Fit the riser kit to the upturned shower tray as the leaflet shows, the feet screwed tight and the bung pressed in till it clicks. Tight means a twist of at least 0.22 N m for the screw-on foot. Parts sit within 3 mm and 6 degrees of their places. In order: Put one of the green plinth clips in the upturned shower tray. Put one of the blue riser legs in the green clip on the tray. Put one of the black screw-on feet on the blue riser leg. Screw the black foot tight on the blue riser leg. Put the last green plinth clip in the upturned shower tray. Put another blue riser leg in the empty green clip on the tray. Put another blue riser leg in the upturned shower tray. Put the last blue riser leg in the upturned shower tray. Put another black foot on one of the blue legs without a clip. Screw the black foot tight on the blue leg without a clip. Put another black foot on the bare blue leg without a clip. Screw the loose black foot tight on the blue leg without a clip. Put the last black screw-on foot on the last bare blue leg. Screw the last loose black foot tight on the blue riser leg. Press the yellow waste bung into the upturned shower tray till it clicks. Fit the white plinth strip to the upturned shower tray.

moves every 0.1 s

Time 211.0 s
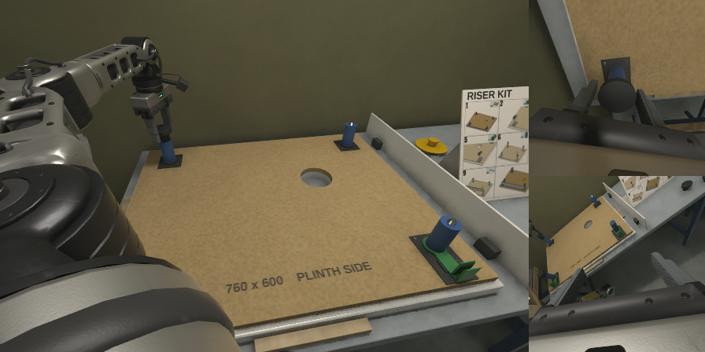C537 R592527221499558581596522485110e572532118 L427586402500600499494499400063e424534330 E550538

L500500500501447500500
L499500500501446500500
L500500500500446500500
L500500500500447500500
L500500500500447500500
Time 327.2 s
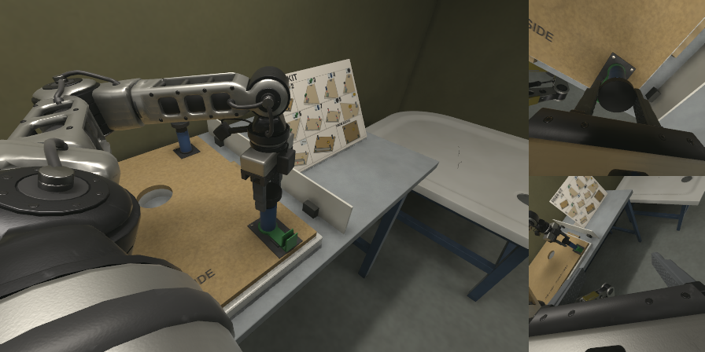C537 R593528221499558581596522485110e572532118 L503587338501600500554499584052e431539334 E550538

L500500500501550500500
L500500500501553500500
L500500500501553500500
L500500500501553500500
L500500500500553500500
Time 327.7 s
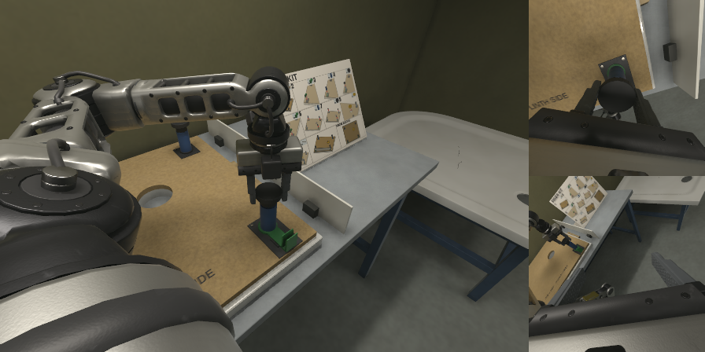C537 R593528221499558581596522485110e572532118 L503587338501600501599499513052e431539334 E550538

L500500500500553500500
L500500500501553500500
L500500500501553500500
L500500500500553500500
L500500500501553501500
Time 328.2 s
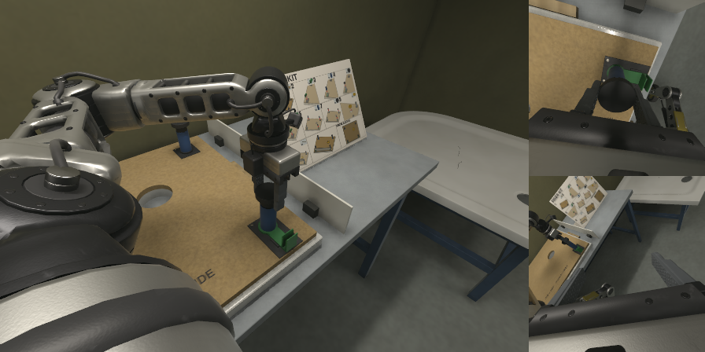C537 R593528221499558581596522485110e572532118 L503587338501600500556499417052e430539334 E550538

L500500500501553500500
L500500500501553500500
L500500500501553500500
L500500500501553500500
L500500500502553500500
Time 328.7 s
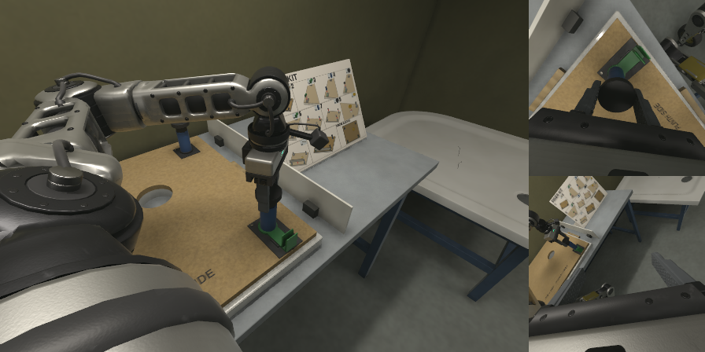C537 R593528221499558581596522485110e572532118 L503587338501600499470499404052e431540334 E550538

L500500500502553500500e500496501
L500500500501553499500
L500500500501552499500
L500500500501552499500
L500500500501553499500
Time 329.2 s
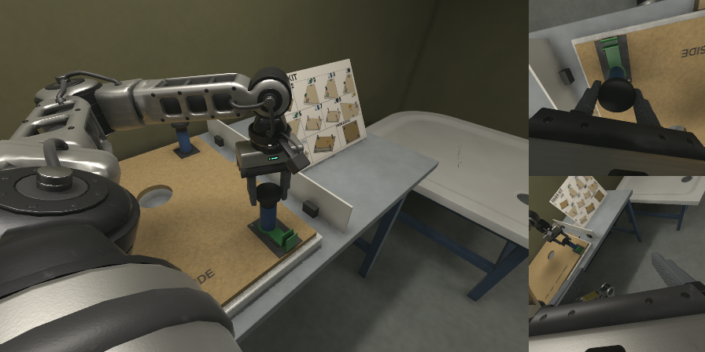C537 R593528221499558581596522485110e572532118 L503587338499600500402499482052e431539334 E550538

L500500500500553499500
L500500500500553500500
L500500500500553500500
L500500500500553500500
L500500500500553500500
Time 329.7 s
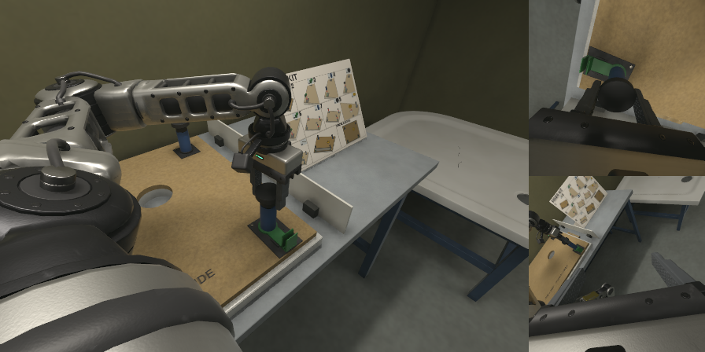C537 R593528221499558581596522485110e572532118 L503588338500600500432500573052e431539334 E550538

L500500500500552500500
L500500500500535500500
L500500500500514500500
hold
hold
